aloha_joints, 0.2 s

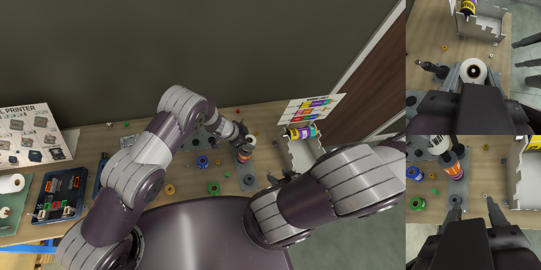R joints 80 27 62 105 -74 -44 -21, 242 -362 133, 65 11 -75, 17 -99 0, 59. L joints -43 60 5 88 -81 -31 41, 390 -273 189, 0 -68 -73, -100 1 0, 55. Torso joints 891. Base. Camera 10 -15 902, 53 -9 -85, -16 -99 0
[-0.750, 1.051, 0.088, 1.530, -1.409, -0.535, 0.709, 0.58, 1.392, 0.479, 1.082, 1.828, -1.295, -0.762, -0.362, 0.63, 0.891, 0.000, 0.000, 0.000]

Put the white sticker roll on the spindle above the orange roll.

[-0.752, 1.078, 0.092, 1.508, -1.398, -0.532, 0.698, 0.52, 1.392, 0.479, 1.082, 1.828, -1.296, -0.762, -0.361, 0.63, 0.891, 0.000, 0.000, 0.000]
